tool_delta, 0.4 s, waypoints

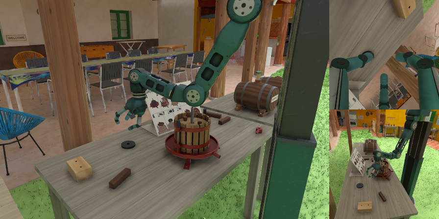R -193 413 979, -53 81 25, -68 -59 45, 55, tips 0 -36 152, 31 18 152, -31 18 152. Base. Camera 619, 0 34 94, 100 1 0

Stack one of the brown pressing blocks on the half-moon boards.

R554467503525496547500t500500500i500501500m500500500
